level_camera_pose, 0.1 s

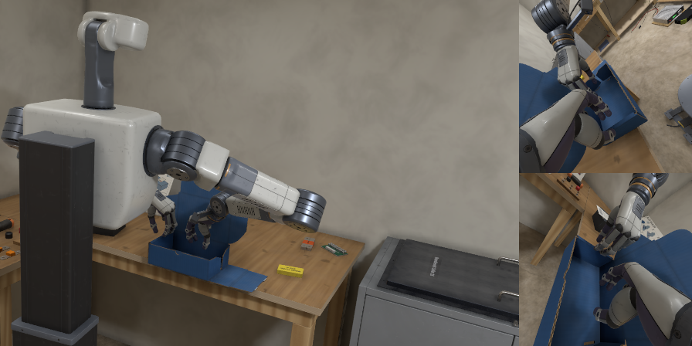R -130 693 1650, 3 98 21, -71 -13 69, 42, tips 15 17 124, 27 75 126, 6 73 125, -10 42 64, -22 40 58. L -262 681 1684, 4 100 9, -93 1 38, 24, tips 15 -28 124, 23 -66 125, 6 -67 125, -10 -40 67, -22 -39 59. Base. Camera 1630, 3 26 97, 99 -10 0
R467673663503598521429487569042t500500500i500500500m500500500r500500500l500500500 L435670671504600509407501538024t500500500i500500500m500500500r500500500l500500500 B500500500

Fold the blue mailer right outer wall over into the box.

R478669656485595529440468573058t500494499i498508499m500509500r500499501 L438668672505599510406502533017t500496500i500504500m500504500r500500499
